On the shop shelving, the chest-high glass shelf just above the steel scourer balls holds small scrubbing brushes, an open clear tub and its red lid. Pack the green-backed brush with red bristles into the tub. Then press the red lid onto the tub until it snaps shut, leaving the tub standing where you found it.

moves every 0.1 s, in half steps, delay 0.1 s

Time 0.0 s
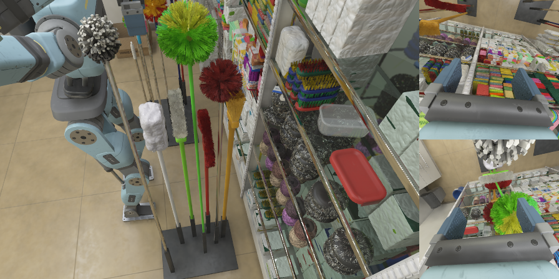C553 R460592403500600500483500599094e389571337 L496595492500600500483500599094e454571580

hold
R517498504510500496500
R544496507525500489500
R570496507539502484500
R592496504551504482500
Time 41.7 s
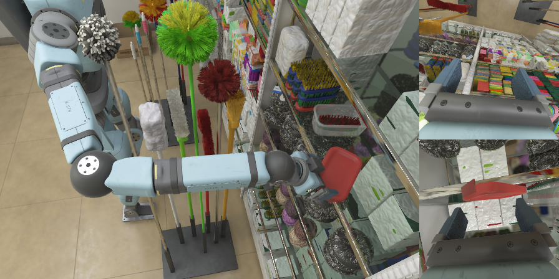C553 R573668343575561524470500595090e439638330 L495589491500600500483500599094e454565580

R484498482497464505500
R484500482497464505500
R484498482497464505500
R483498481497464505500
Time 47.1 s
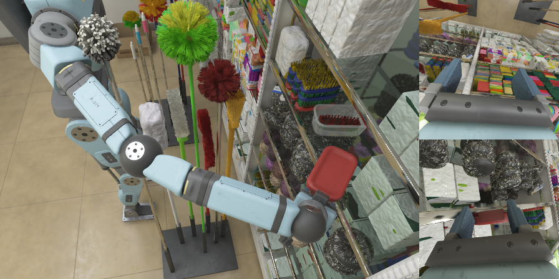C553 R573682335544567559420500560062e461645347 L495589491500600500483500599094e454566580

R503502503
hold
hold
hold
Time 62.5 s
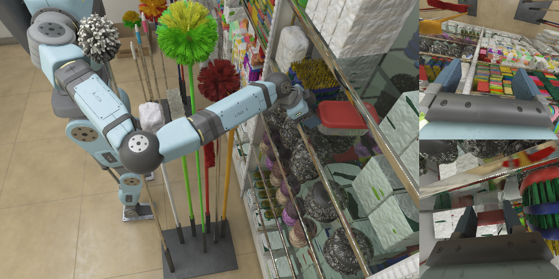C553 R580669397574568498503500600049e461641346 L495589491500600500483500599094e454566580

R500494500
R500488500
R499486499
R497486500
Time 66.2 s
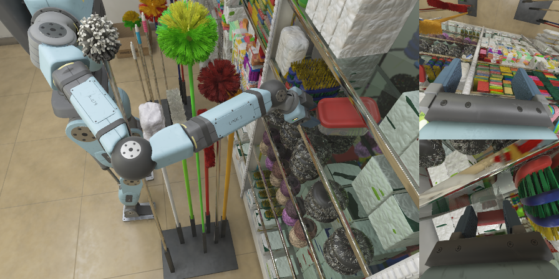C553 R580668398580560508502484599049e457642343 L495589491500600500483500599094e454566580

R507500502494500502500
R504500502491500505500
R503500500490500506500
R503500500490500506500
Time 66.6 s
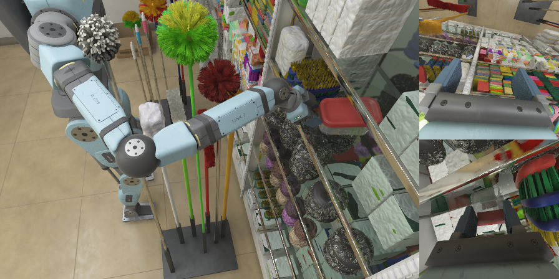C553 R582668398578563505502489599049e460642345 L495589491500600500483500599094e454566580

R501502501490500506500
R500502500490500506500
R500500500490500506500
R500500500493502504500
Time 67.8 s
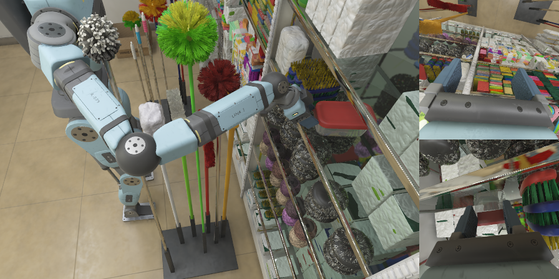C553 R577669396573568497503500600049e458640343 L495589491500600500483500599094e454566580

R489500497
hold
hold
hold
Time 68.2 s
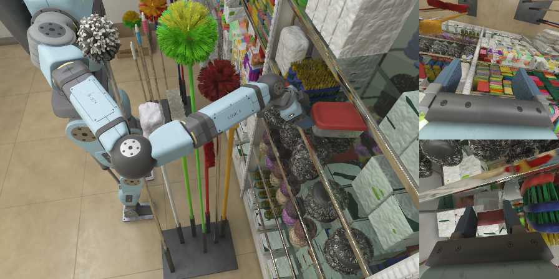C553 R575669395573568497503500600049e457640343 L495589491500600500483500599094e454566580

hold
hold
R500498500
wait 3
R500500500500500500510
hold
hold
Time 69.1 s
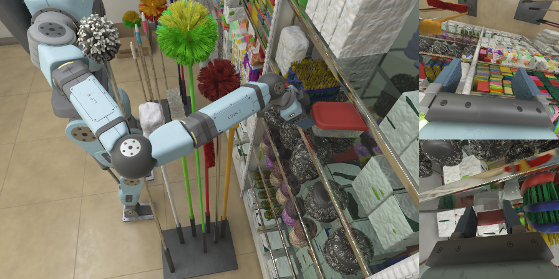C553 R575668395573568497503500600049e457640343 L495589491500600500483500599094e454566580

hold
hold
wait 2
R497500500
R492494500
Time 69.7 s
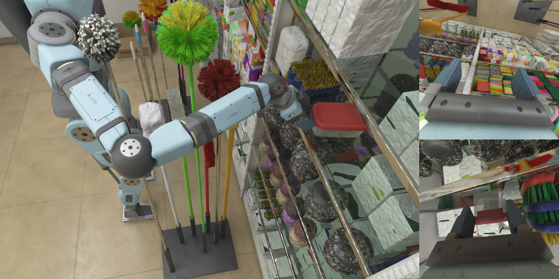C553 R575668395573568497503500600059e457640342 L495589491500600500483500599094e454566580

R479486497500498500500e484486485
R469474490500492500500
R469460480500484500500
R470452473500480500500
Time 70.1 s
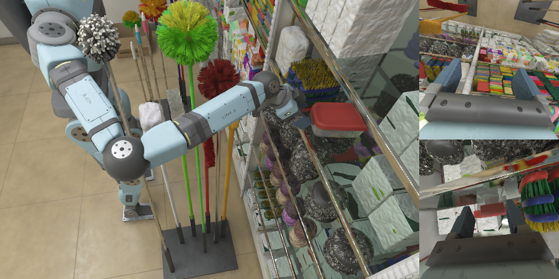C553 R570663393573568502497500600059e451637338 L495589491500600500483500599094e454566580

R471448467500478500500
R477458475501482499500
R491478490501490499500
hold
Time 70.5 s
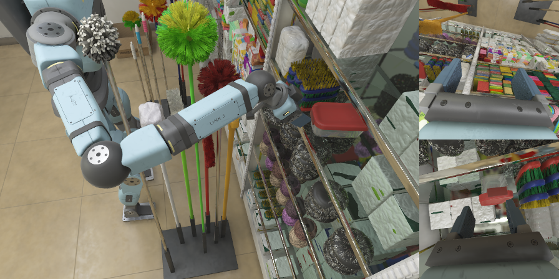C553 R565654388573567512485500599059e445633333 L495589491500600500483500599094e454566580

hold
hold
hold
R538500504502494487500
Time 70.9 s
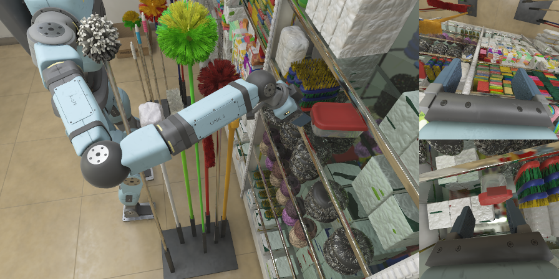C553 R565654388573567512484500599059e445633333 L495589491500600500483500599094e454566580

R576500510503488476500
R593502514504486472500e544516531
R593502514507486472500
R584502513507488472500
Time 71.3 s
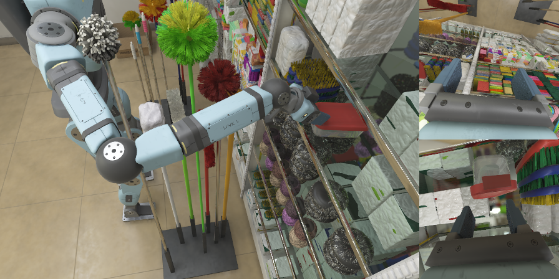C553 R583655391583552522475500597059e454637340 L496589491500600500483500599094e454566580

R573502513507490475500
R562508512505494479500
R552512513504498483500
R535516512502498490500
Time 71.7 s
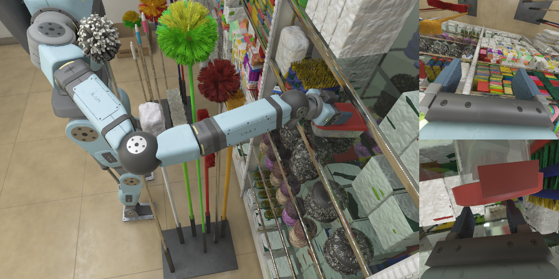C553 R597656393588537528470500595059e462642347 L495589491500600500483500599094e454566580

R519518507502500496500
R507516502
R501516499
R501522499
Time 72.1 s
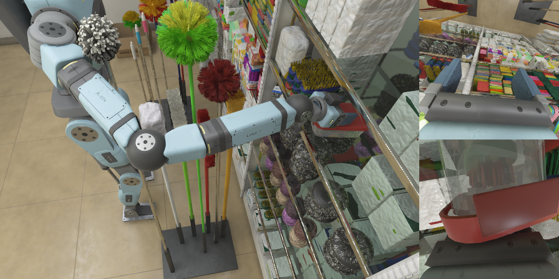C553 R600658394590535528470501595059e464644349 L495589492500600500483500599094e454566580

R503528500
R503528500
hold
hold
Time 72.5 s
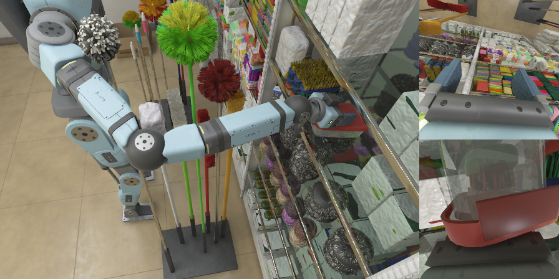C553 R600659395590533528470502595059e464644350 L494589492500600500483500599094e454566580

R504528499502500506500
R504530499
R504532499
R504534499
hold
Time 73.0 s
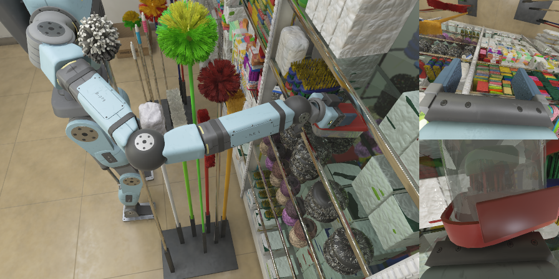C553 R600659395590532528470503595059e464645350 L494589492500600500483500599094e454566580

hold
R501514499
R497496497
R482482492502500511500e486474481
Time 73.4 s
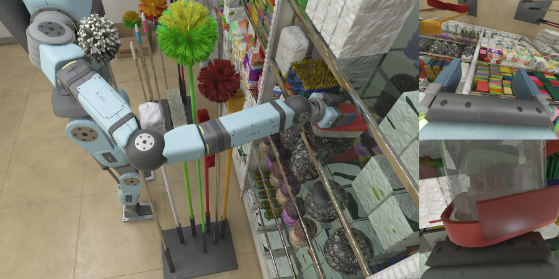C553 R600659394590534528470502595059e463644349 L495589492500600500483500599094e454566580

R461472486499502514500e478470472
R437474486496504517500e465476464
R421486487494508524500e456476459
R414496485493512528500
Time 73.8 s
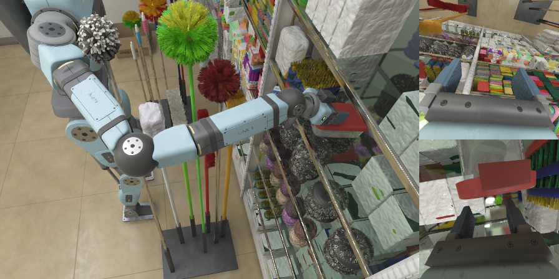C553 R587654391585547524473500596059e456638341 L495589491500600500483500599094e454566580

R410502486494514529500
R407504486495514531500
R410502486494514529500
R442500492496508520500
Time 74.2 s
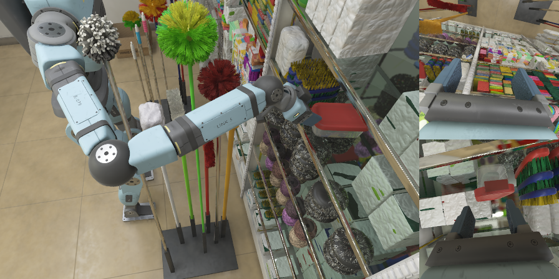C553 R567655388575565513484500599059e446634334 L496589491500600500483500599094e454566580

hold
hold
hold
hold
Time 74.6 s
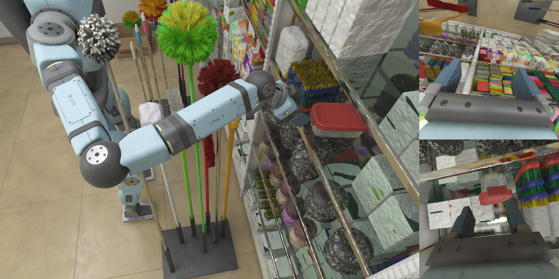C553 R565655388573568512484500599059e445633333 L496589491500600500483500599094e454566580

hold
R497496500
R499498501
hold
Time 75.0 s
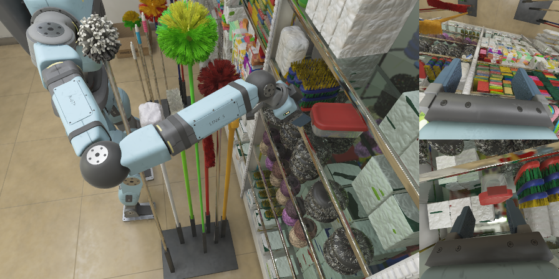C553 R565654388573567512484500599059e445633333 L495589491500600500483500599094e454566580

hold
hold
hold
R509522513500510500505
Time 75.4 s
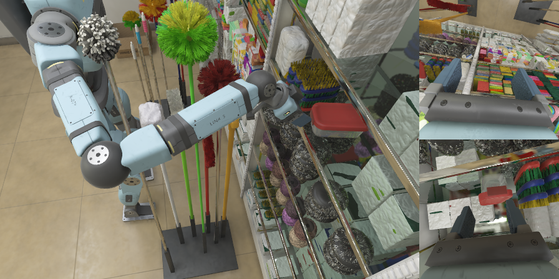C553 R565654388573568512484500599059e445633333 L495589491500600500483500599094e454566580

R521544524500520500500
R528554529500524500500
R528552526500522500500e539516529
R526542520499516499500
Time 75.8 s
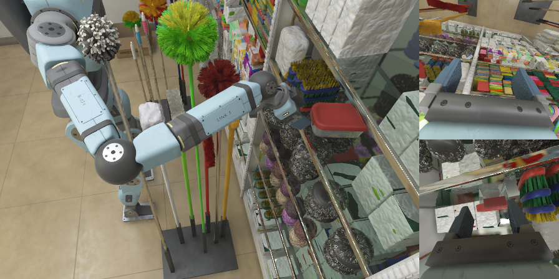C553 R570665394574568500500500600064e452638339 L496589491500600500483500599094e454566580

R523528511499510499500
R522516504
R520506501
R511504501
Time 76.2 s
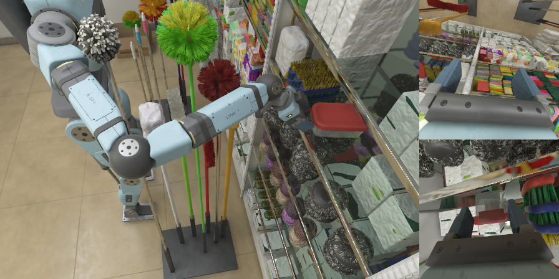C553 R575669395574567496505500600064e457640343 L495589491500600500483500599094e454566580

R504502499
hold
hold
R500498500500500500494
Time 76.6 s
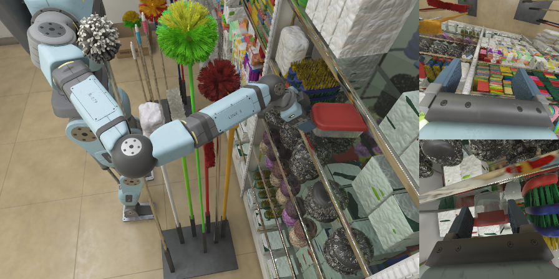C553 R576669395574567496505500600064e457640343 L495589491500600500483500599094e454566580

hold
hold
hold
R500500500500500500494
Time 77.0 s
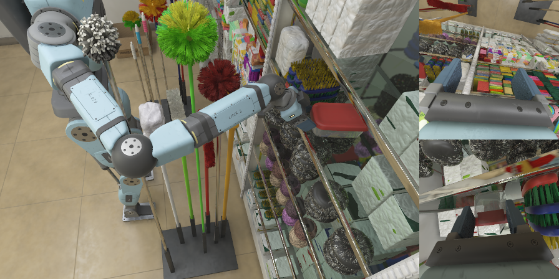C553 R576669395574567496505500600058e457640343 L495589491500600500483500599094e454566580

hold
R500500500500500500494
hold
R500500500500500500494
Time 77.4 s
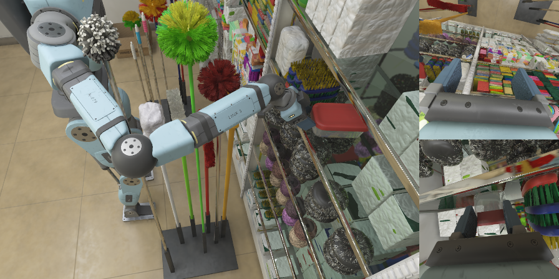C553 R576669395574567496505500600049e457640343 L495589491500600500483500599094e454566580

R501500499
hold
R503500500
hold
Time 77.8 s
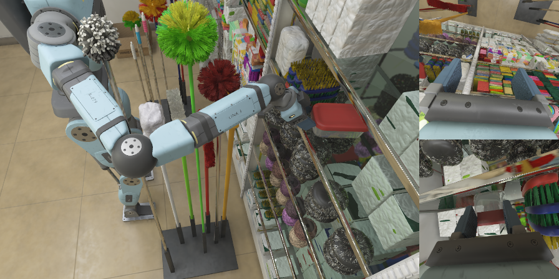C553 R576669395574567496505500600049e458640343 L495589491500600500483500599094e454566580

hold
R503500500
R507500502500502500500
R511500503
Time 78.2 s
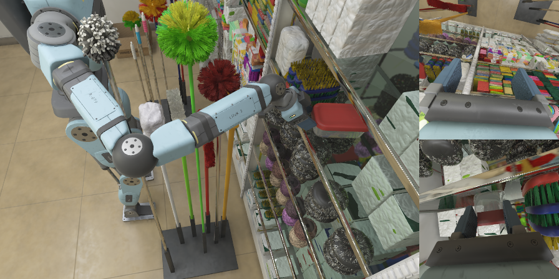C553 R577669395574567496505500600049e458640344 L495589491500600500483500599094e454566580

R515500505500502500500
R518498505500504500500
R514496504
R508492503500502500500
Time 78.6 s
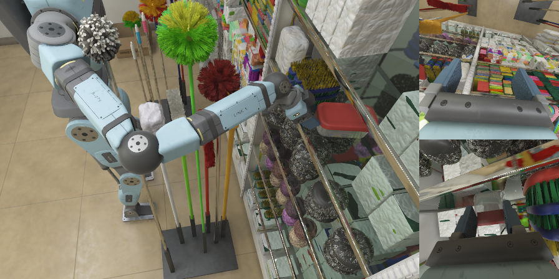C553 R580669396573568494508500600049e461640346 L496589491500600500483500599094e454566580

R501486501
R499484501
hold
R500494500
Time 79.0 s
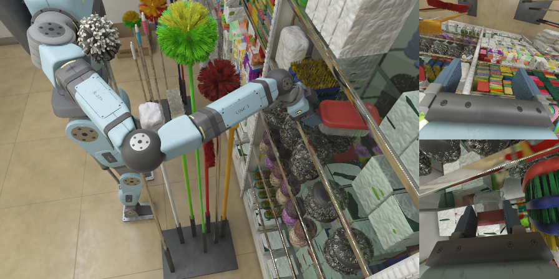C553 R581667396573568494508500600049e462640347 L495589491500600500483500599094e454566580

R500498500500500497500
hold
hold
R500504500
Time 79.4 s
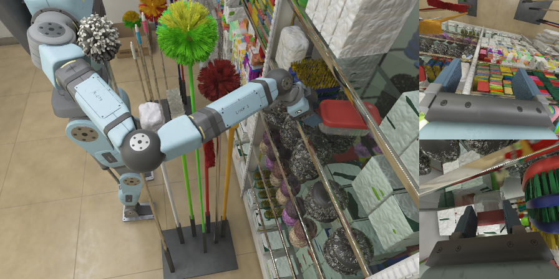C553 R581667396574568494508500600049e461640346 L496589491500600500483500599094e454566580

R500508500
R500512500
R500512500
hold
